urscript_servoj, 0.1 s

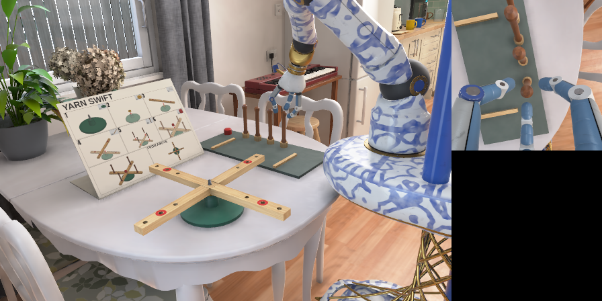R joints 128 -44 96 132 78 48 55, 461 -109 148, 35 -9 -93, -68 -71 -19, 41, tips 0 -28 147, 25 14 146, -25 14 146. Torso joints 497. Base. Camera -166 961 499, 60 -71 -37, -78 -63 -6
servoj([2.2395, -0.7762, 1.6714, 2.2968, 1.3575, 0.8326, 0.9538])
rq_move(182)
set_thumb([0.000, -0.028, 0.147])
set_index([0.025, 0.014, 0.146])
set_middle([-0.025, 0.014, 0.146])
set_torso([0.497])
set_base([0.000, 0.000, 0.0000])

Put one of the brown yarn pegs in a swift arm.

servoj([2.2795, -0.7893, 1.7382, 2.3134, 1.4336, 0.8020, 0.8941])
rq_move(221)
set_thumb([0.000, -0.016, 0.147])
set_index([0.014, 0.008, 0.146])
set_middle([-0.015, 0.009, 0.146])
